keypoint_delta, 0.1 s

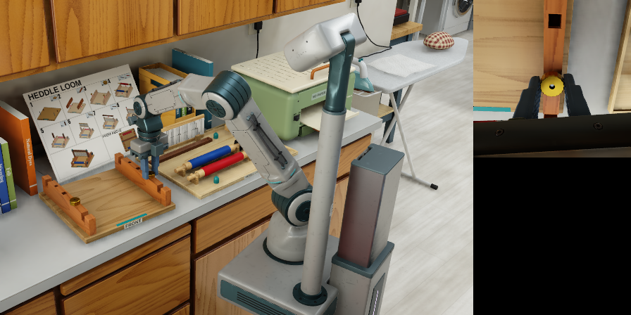R -221 926 1603, 0 100 0, 67 0 74, 27. Base. Camera 1017, 2 47 88, 100 -5 0

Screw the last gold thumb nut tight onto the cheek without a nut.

R500499501493500492507500507 B500500500
